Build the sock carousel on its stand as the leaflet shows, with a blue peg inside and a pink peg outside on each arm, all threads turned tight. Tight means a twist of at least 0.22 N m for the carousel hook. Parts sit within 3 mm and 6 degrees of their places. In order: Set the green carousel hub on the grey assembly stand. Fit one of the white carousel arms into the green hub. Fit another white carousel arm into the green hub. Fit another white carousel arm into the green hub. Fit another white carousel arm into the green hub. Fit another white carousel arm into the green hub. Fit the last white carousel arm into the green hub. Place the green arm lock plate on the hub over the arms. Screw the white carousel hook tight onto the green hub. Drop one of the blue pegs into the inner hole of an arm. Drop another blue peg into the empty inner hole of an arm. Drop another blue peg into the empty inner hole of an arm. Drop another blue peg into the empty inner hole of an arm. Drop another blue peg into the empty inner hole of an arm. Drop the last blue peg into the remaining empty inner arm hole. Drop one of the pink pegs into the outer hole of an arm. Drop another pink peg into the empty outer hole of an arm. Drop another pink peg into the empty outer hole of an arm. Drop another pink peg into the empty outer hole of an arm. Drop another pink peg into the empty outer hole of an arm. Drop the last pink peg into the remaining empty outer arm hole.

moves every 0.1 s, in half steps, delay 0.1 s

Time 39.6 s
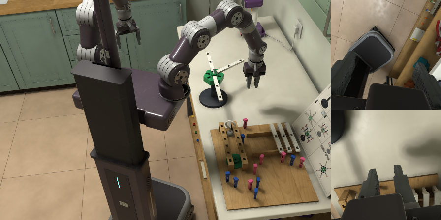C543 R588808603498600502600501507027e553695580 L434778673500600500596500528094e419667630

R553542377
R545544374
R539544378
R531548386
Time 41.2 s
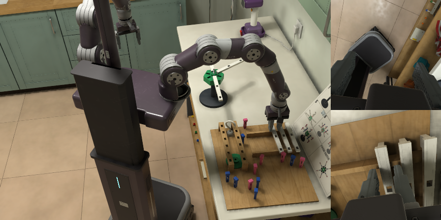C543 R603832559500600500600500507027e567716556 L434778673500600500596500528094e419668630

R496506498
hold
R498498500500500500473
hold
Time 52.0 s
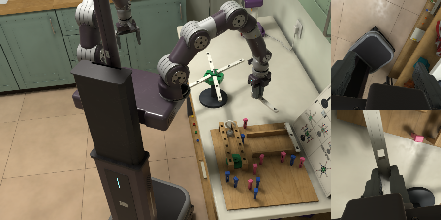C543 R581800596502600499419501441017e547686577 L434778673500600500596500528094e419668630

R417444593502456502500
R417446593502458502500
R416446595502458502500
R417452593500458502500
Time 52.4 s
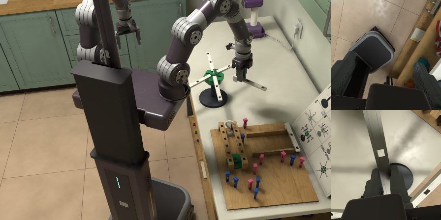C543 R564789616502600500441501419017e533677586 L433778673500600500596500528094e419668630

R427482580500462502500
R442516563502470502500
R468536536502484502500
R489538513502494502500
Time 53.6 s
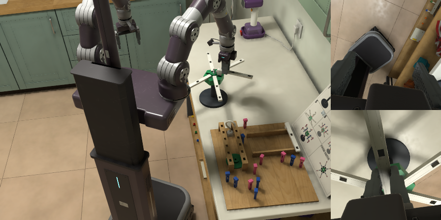C543 R554796627500600500456500410017e528681596 L433778673500600500596500528094e419668630

R498516498
R498520498
R498524498
R498526498
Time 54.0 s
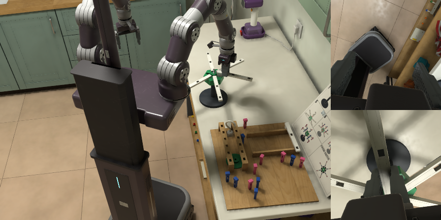C543 R554801627500600500456500410017e530684597 L433778673500600500596500528094e419668630

R498520500
R498510500
R498500498
hold
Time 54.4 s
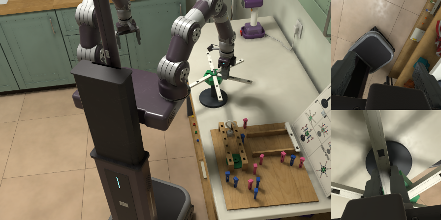C543 R554804627500600500456500410017e530686598 L433778673500600500596500528094e419668630

hold
R498498500500500500510
hold
hold
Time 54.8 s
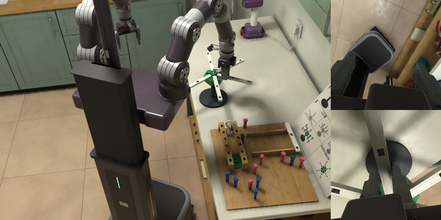C543 R554803627500600500456500410027e530686598 L433778673500600500596500528094e419668630

hold
R500494498
R500476496500502500500
R505458488500504500500
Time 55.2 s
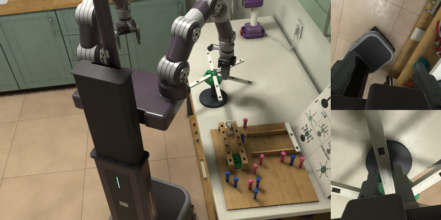C543 R554802627500600500456500410027e530685598 L433778673500600500596500528094e419668630

R527456455500516500500
R551468419500530500500
R570482398500538500500
R580498392498542500500
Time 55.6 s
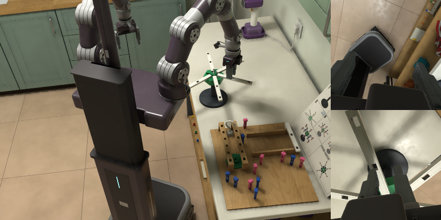C543 R563795613500600501440501420027e534679587 L433778673500600500596500528094e419668630

R582520394498542500500
R584538399498542500500
R586548403498540500500
R587552407498540498500
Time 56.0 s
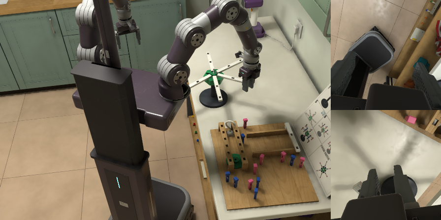C543 R581801592499600500419499441027e547685576 L433778673500600500596500528094e419668630

R591554411498540498500
R595554413498542498500
R597554417498542496500
R599554421498540496500
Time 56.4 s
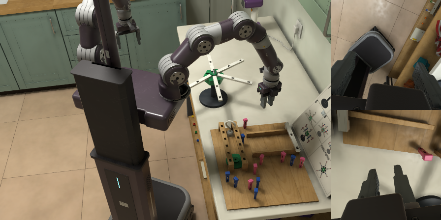C543 R601813574499600500405499468027e560700565 L434778673500600500596500528094e419668630

R594554429498536496500
R586554439498532498500
R563548455498524498500
R540536472500516496500
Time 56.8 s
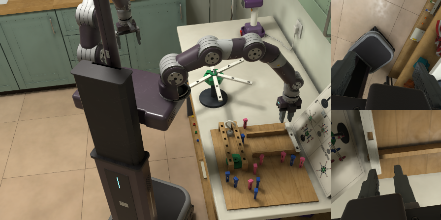C543 R619825561498600500400498492027e569719557 L434778672500600500596500528094e419668630

R517518487
R504506496
hold
hold
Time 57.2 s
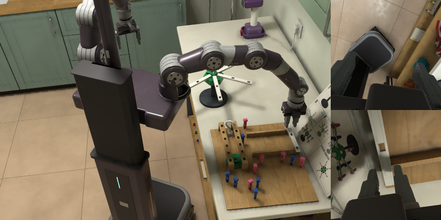C543 R621827560500600500400500494027e569722556 L433778673500600500596500528094e419668630

R498516498
R498532498
R496534498
R496526500
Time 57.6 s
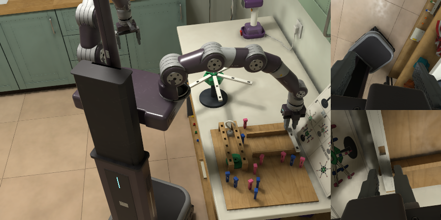C543 R621832560500600500400500493027e570727556 L434778673500600500596500528094e419668630

R498514500
R498502500
hold
R498496498500500500473
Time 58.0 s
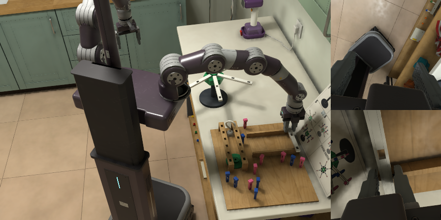C543 R621834560500600500400500493027e570729556 L434778673500600500596500528094e419668630

R498498498
hold
hold
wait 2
R496478500
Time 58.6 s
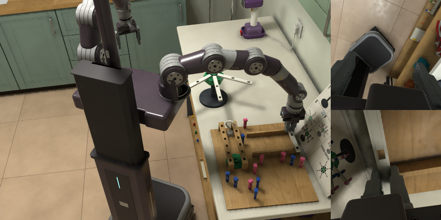C543 R621834560500600500400500493017e570729556 L434778673500600500596500528094e419668630

R496456502500498500500
R487436509500488500500
R473430520500470500500
R450428541500438500500
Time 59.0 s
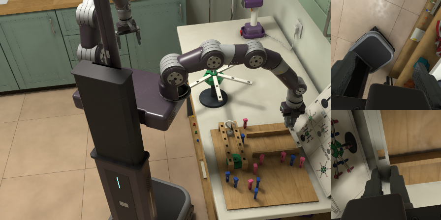C543 R619823562501600500401501483017e568717558 L434778673500600500596500528094e419668630

R426432560498410502500
R414438567498398502500
R412444569500394502500
R412448569500394504500
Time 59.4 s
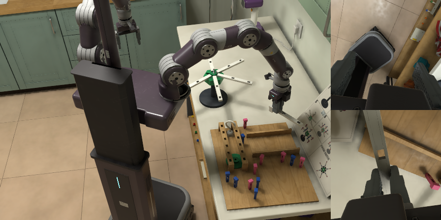C543 R601809578502600499443500418017e559698566 L433778673500600500596500528094e419668630

R414448569500394504500
R414450569500392502500e451438543 Le500502500
R414450569500392502500
R414450569500394502500
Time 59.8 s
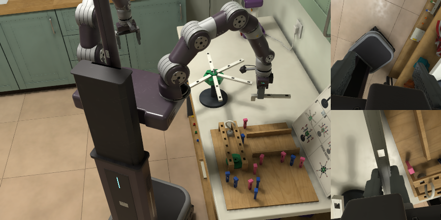C543 R583799592502600499516499401017e548685575 L434778673500600500596500528094e419668630

R414452569500394504500
R414460569500394504500
R414468571502392502500
R414470571502392502500
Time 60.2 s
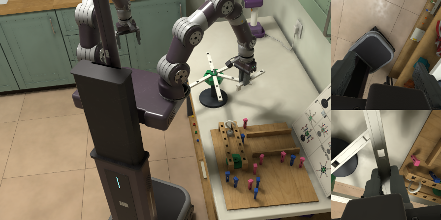C543 R566791607502600500580499441017e535677582 L433778673500600500596500528094e419668630

R414470569500394502500
R414472569500394502500
R416472569502394502500
R416472569502394502500
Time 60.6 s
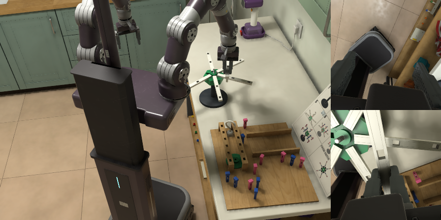C543 R548786622501600500599499513017e523672589 L433778673500600500596500528094e419668630

R416472571500392502500
R416482571500392502500
R416496567500396502500
R429524558502412502500
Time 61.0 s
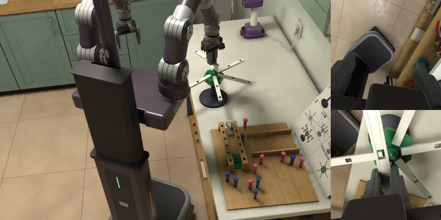C543 R533783635501600499570499572017e513671595 L433778673500600500596500528094e419668630

R447548545502432502500
R471556524502462502500
R490548507
R498528500
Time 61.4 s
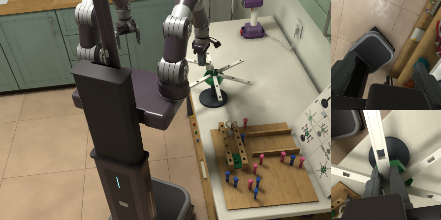C543 R526793641501600500544500590017e511679603 L433778673500600500596500528094e419668630

hold
hold
hold
R498504498
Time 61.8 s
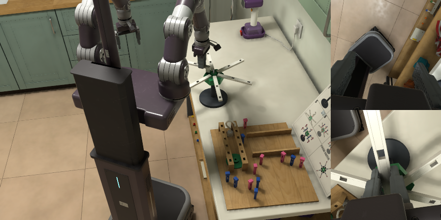C543 R526795641501600500544499590017e511679604 L433778673500600500596500528094e419668630

R498510498502498500500
R500514498
R500516498
R500520498
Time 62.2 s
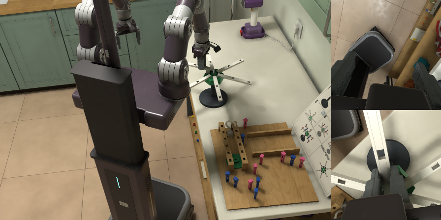C543 R526798641500600501543499590017e512681605 L433778673500600500596500528094e419668630

R498524498
R498524498
R498520498
R498510498
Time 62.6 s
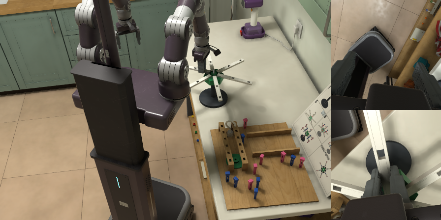C543 R526803641501600501543499590017e513685607 L433778673500600500596500528094e419668630

hold
hold
R498498498500500500510
hold
hold
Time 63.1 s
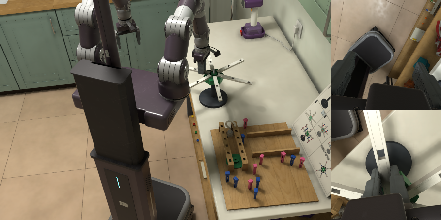C543 R525803641501600501543499590027e513685607 L433778673500600500596500528094e419668630

hold
R500496498
R502478496
R504456492500502500521
R520436469500510500500
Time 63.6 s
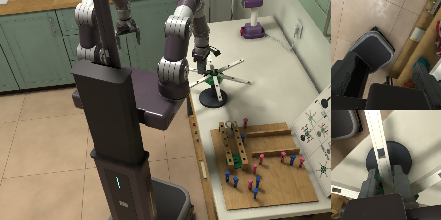C543 R526800641501600501543499590029e512682605 L433778673500600500596500528094e419668630

R539430440500518500500
R555448411500526500500
R562476391498532500500
R561498381498534502500
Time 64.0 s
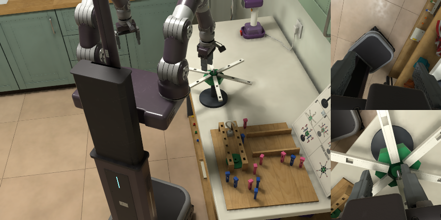C543 R536789624501600502559498581048e517672591 L433778673500600500596500528094e419668630

R557512379498534500500
R549518375496536500500
R541520370496536500500
R533520370498536498500
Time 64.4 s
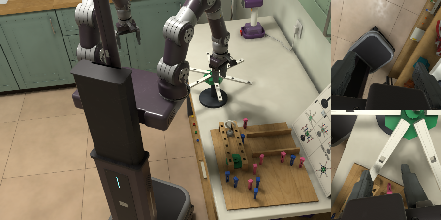C543 R546791602500600501575500566048e526671579 L433778673500600500596500528094e419668630

R527522369498536498500
R519536371496536498500
R511552374496534500500
R503560380498532500500e572544434 Le500502500
